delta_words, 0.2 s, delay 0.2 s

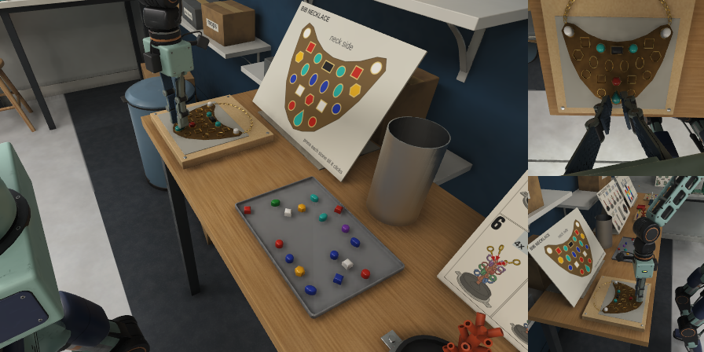R -200 427 747, 0 100 0, 72 0 -69, 20. Base. Camera 489, 1 63 77, 100 -2 0

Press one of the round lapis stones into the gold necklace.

R right 43 up 27 near 48 cw 7 B500500500
